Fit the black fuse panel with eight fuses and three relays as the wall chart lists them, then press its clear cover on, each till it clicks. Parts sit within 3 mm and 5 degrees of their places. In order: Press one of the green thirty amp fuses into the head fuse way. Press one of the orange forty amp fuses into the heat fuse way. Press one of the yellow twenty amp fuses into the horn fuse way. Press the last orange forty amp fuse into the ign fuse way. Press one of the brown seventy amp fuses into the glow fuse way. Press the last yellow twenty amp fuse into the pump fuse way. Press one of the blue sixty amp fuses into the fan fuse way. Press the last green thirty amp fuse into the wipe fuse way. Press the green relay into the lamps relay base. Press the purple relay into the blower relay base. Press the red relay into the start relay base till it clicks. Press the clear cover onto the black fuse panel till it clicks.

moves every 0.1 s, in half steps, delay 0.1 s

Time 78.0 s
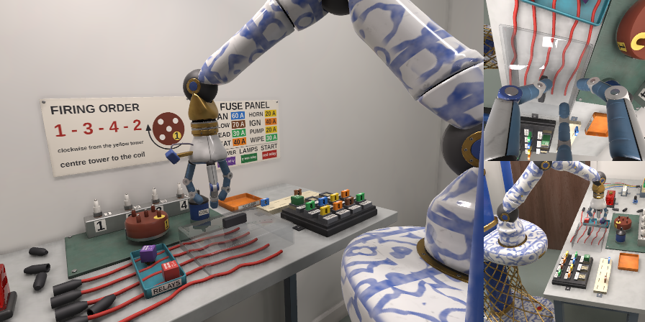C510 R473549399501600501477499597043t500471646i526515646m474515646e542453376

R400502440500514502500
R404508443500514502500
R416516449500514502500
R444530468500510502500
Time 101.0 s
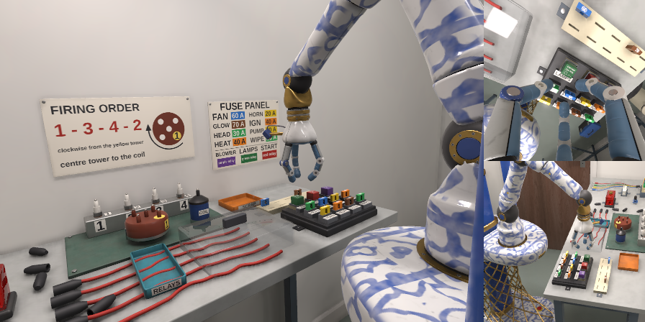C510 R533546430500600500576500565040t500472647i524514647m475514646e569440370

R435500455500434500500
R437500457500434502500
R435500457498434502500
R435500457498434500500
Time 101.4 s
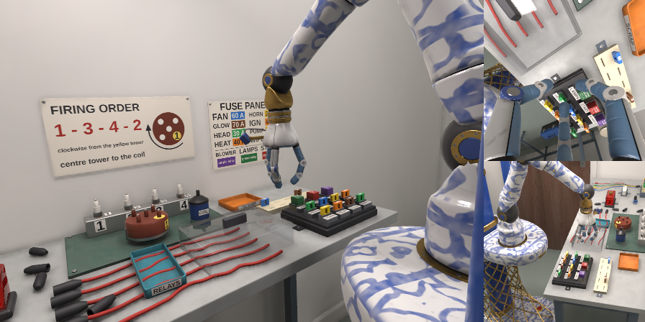C510 R519546420500600500536500593040t500472647i524514647m475514646e566440369

R435500457498434500500
R435500455500436500500
R435500455500436500500
R435502455498434502500
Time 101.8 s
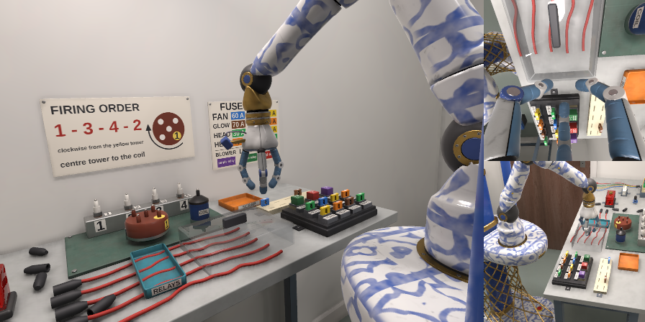C510 R505546410501600500488500599040t500472647i524514647m475514646e561442370

R439502459498436502500
R447508464500450500500
R456512471500466500500
R473518480500482500500
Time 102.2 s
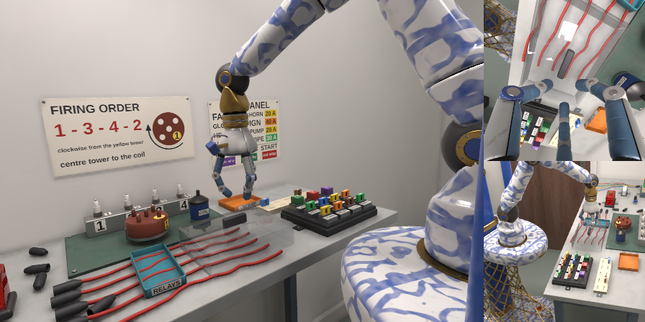C510 R493547402501600500449500586040t500472647i524514647m475514646e556444372

R490518493500494502500
R498514498
R500508500
R500504500
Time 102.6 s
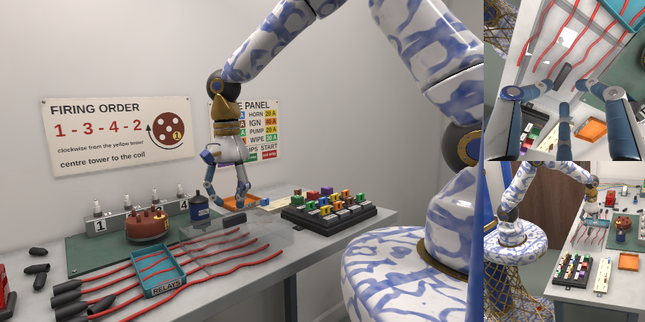C510 R490550400500600500445500583040t500472647i524514647m475514646e555445373

hold
hold
R500520496500498500500
R498538494
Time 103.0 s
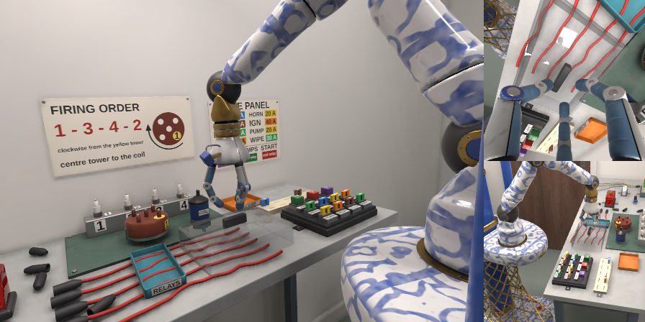C510 R490551400500600500445500583040t500472647i524514647m475514646e555445373

R498542496e489516519
R500532498
R502522500
R500514498
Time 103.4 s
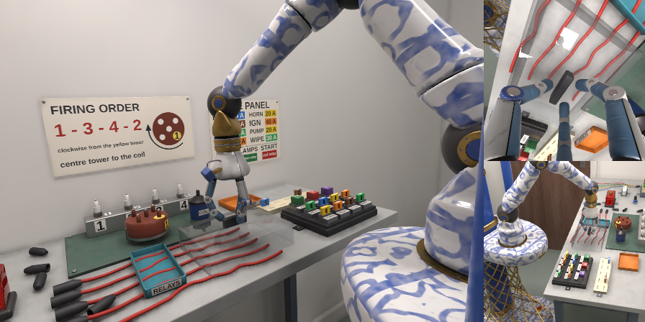C510 R490559399500600500444500583040t500472647i524514647m475514646e552449377

hold
R500502500
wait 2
Rt500503500i498498500m502499500
Rt500506500i496497500m504498500
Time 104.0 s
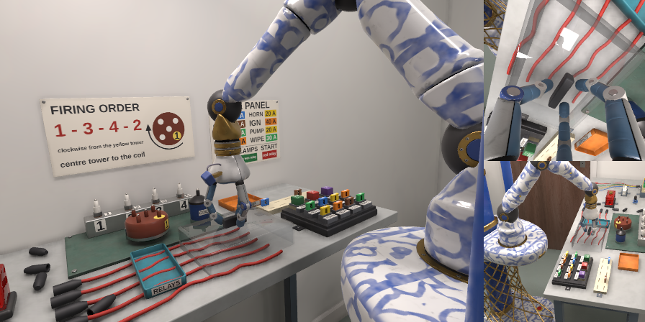C510 R490560399500600500444500583040t500472647i524514647m475514646e551449377

hold
Rt500506500i496498500m504498500
Rt500506500i496498500m504498500
Rt500506500i496498500m504498500
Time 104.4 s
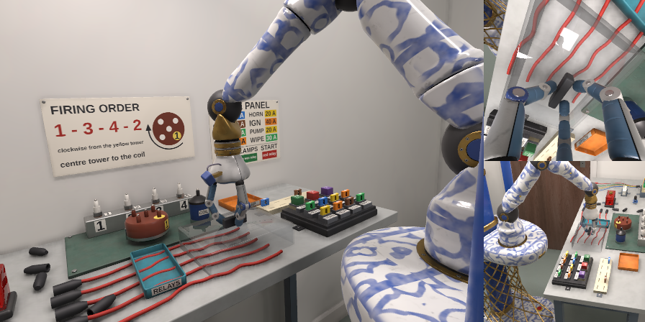C510 R490560399500600500444500583029t500479647i520511647m479512646e551449377

Rt500501500i496497500m504498500
Ri496497500m504497500
Ri495497500m504497500
Ri495497500m504497500
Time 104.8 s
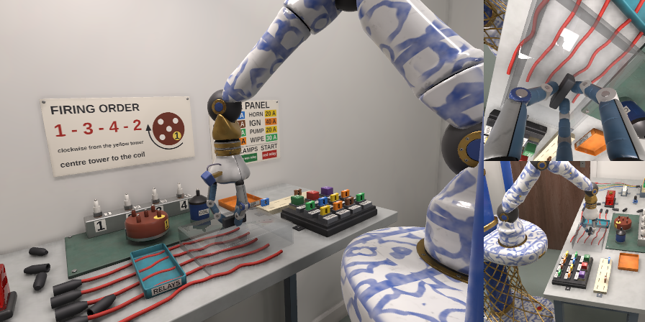C510 R490560399500600500444500583022t500480647i516509647m484510647e551449377

Ri495497500m505497500
Ri494497499
Rt500500499i494496499m501500499
Ri494496499
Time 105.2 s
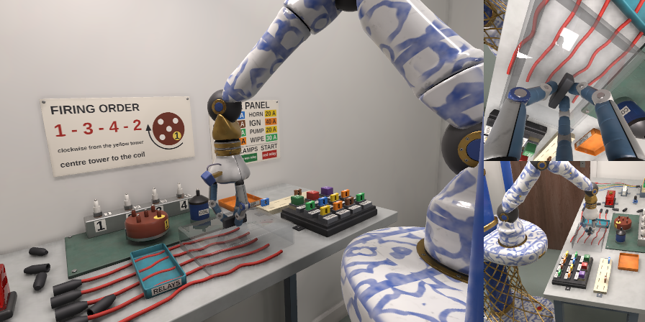C510 R490560399500600500444500583016t500479647i511507647m488507647e551449377

Ri494496499
Ri494496499m499500500
Rt500506498i492495495m506496497
Rt500516492i481488485m518489489
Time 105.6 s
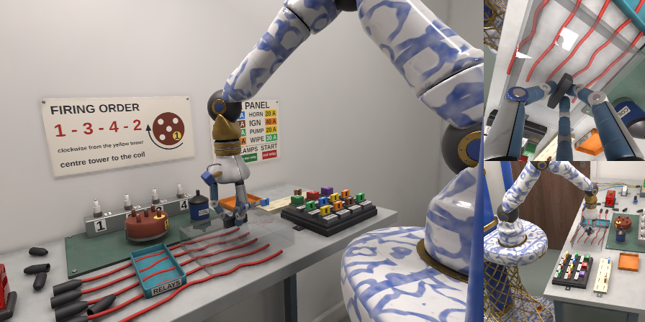C510 R490560399500600500444500583014t500478647i507505648m488507646e551449377

Rt500525486i472483474m527484479
Rt500527485i473481473m526485479
R500494500i474482475m524486481
R500476500t500525486m524485480
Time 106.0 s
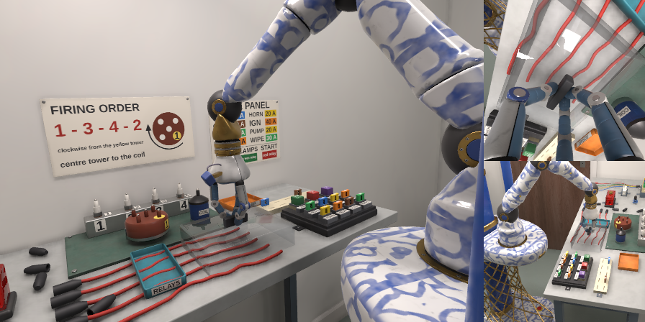C510 R490560399500600500444500583006t500481646i503505645m493505643e552449377

R500454500i475481476
R500424500
R502402502
R512398507
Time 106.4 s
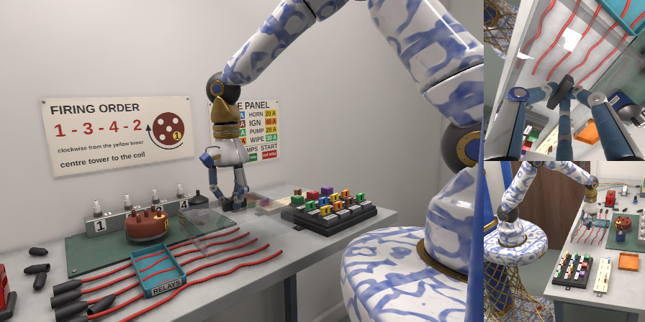C510 R490546399500600500444500583006t500481646i503505645m493505643e557444372

R523410514
R548442528
R571474539
R589494547
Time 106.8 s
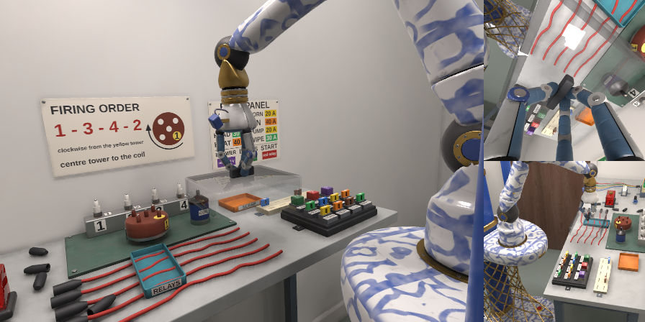C510 R500533405499600500444499583006t500481646i503505645m493505643e565439366

R596504551
R596508551
R596510551498502498500
R596508551
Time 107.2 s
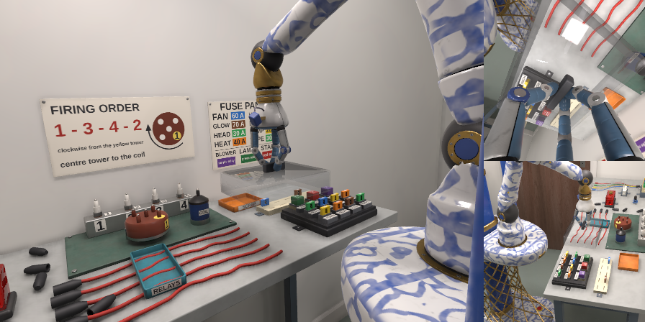C510 R520534416499600500444500583006t500481646i503505645m493505643e572437363

R596510553
R596510551
R594510551
R591510549i476480476
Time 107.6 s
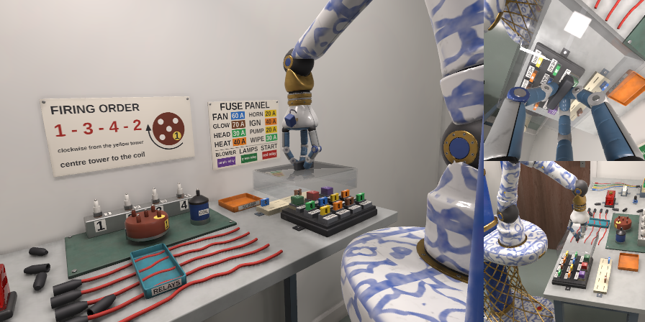C510 R541536427499600499444500583006t500481646i503505645m493505643e577437364

R583514544
R562522533
R537528519
R517526509
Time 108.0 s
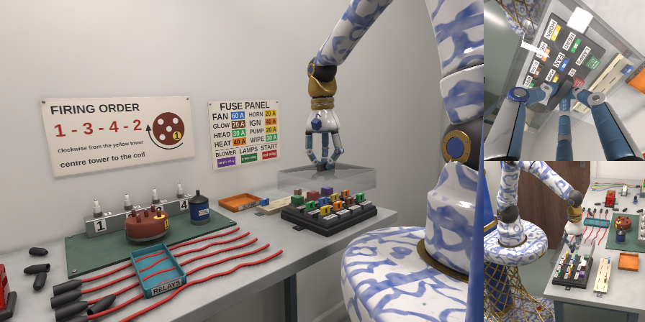C510 R554541434500600500444500583006t500481646i503505645m493505643e580438368

R506520500
R500514498
R498508500
hold
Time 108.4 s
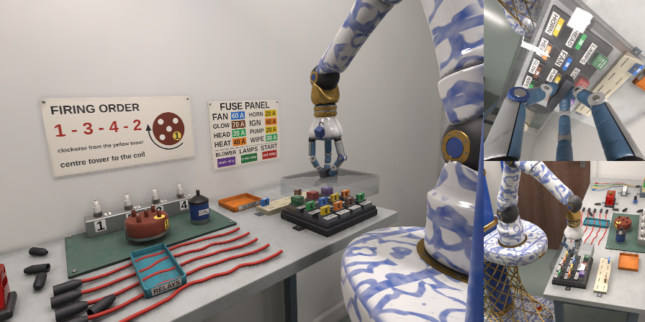C510 R555545435500600500444500583006t500481646i503505645m493505643e580439370

hold
hold
R498506498498496500500
R496516498498492498500i477480477
R496526498498494498500
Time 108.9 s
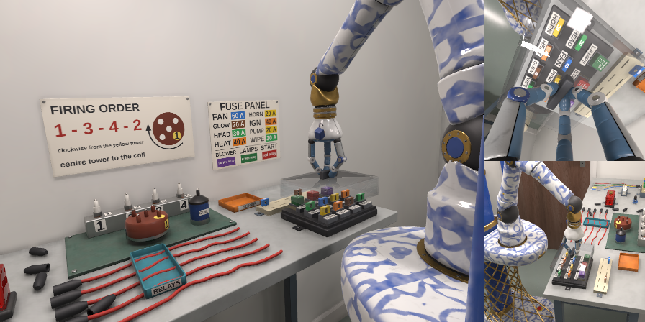C510 R555547434501600499442501582006t500481646i503505645m493505643e579440371

R498530498
R500528498
R500524500
R500520500
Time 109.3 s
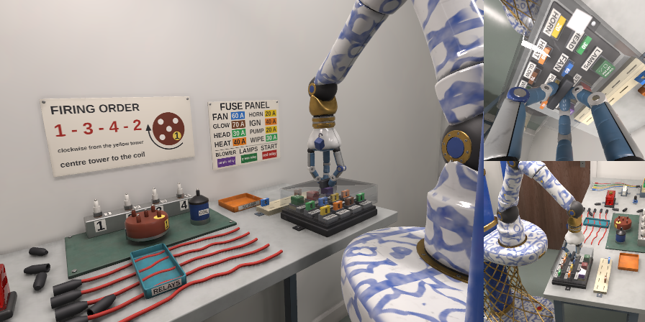C510 R554553434501600498442502581006t500481646i503505645m493505643e579441375

R500518500
R500520498
R500522500
R500526500
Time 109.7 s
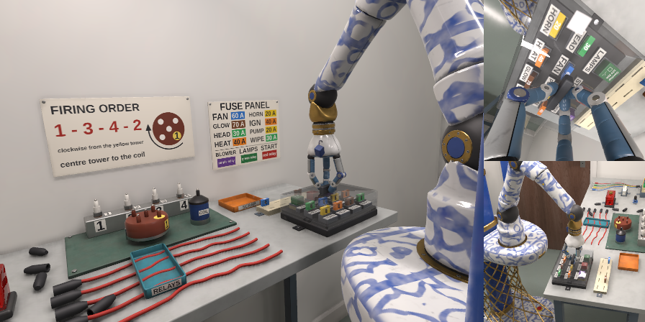C510 R554556434501600499441501581006t500481645i503505645m493505643e579442377

R500534500i474482475
R500532498
hold
hold
R500516500t500513495i486490490m513492492
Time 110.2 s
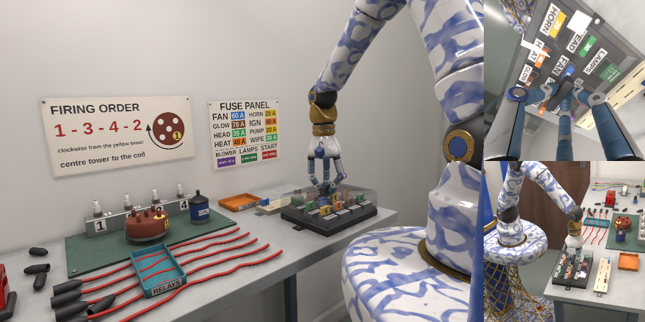C510 R555557434501600499441502581006t500481645i503505644m493505643e578442378

R500504500t500499500i499500500m501500500
R500502500i501500500m499500500
Rt500499500i501501500m499501500
Rt500499499i501501499m499501499
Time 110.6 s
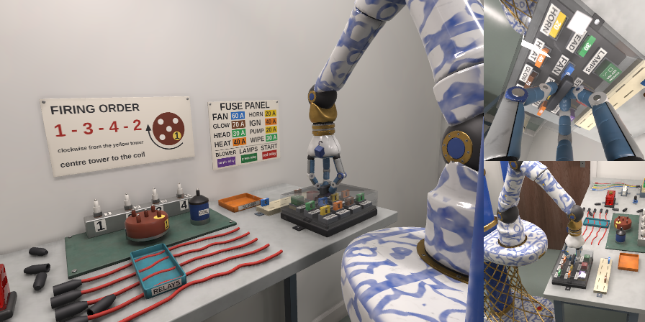C510 R554557434501600498441502581010t500479645i504506645m491506643e579442377

R500500498t500498500i502501500m498501500
R500484500t500490500i513506501m489506501
R500460500t500482501i523510502m483509503
R502434498t500480502i527512502m479511503
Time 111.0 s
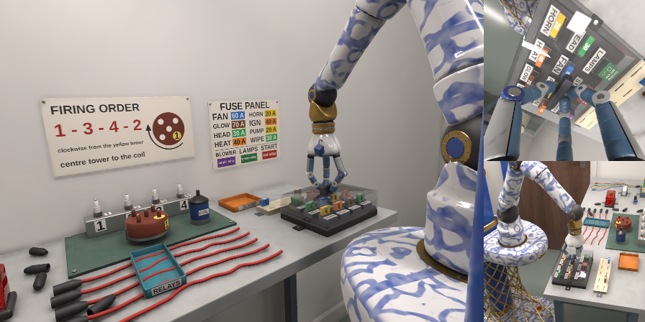C510 R554554434501600498442502581022t500473645i510509645m486509644e579442377

R502420496t500480501i525512501m479511502
R507422488502500502500t500486501i518509500m483509501
R513436483t500493500
R513454481t500499500
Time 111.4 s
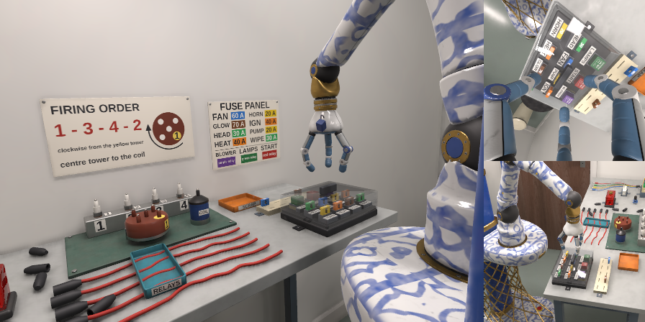C510 R556537432500600500442500581076t500450647i539523646m462522647e580437364

R509472487t500502500i502501500m497502500
R505488492t500503500
Rt500502500
hold
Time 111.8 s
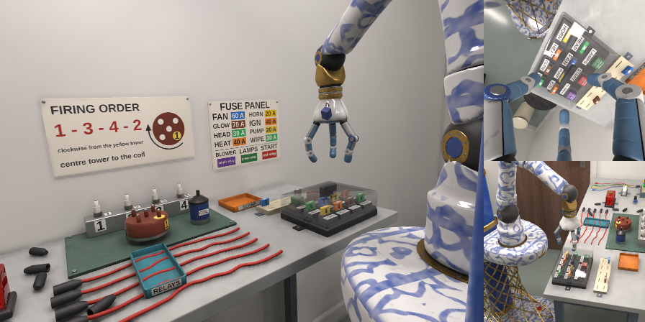C510 R557533430500600500441500581078t500453647i541524646m460524647e580436360

R500500502
hold
hold
hold
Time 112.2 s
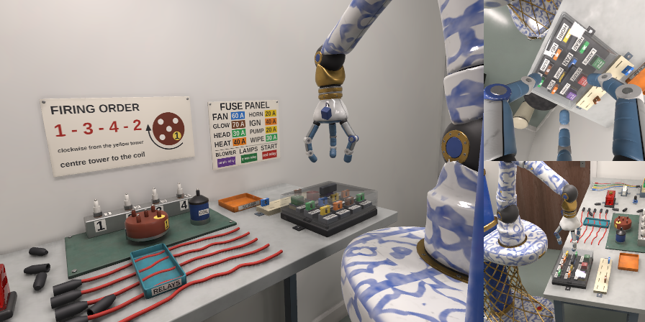C510 R557533430500600500441500581078t500453647i541524646m459524647e580436360

hold
hold
hold
hold
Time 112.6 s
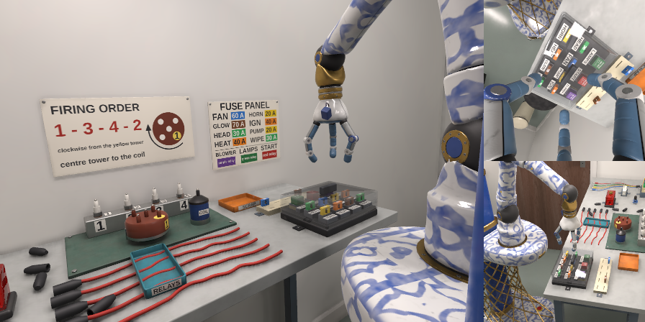C510 R557533430500600500441500581078t500453647i541524646m459524647e580436360

hold
hold
hold
hold
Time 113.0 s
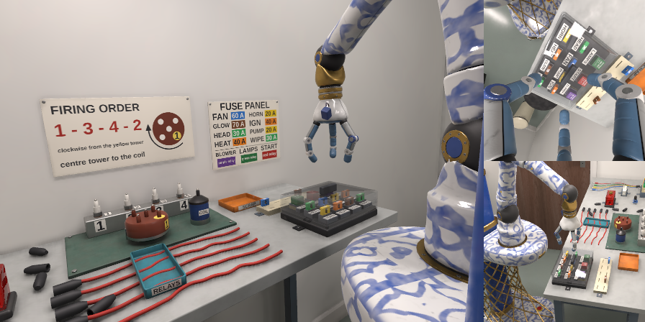C510 R557533430500600500441500581078t500453647i541524646m459524647e580436360

done
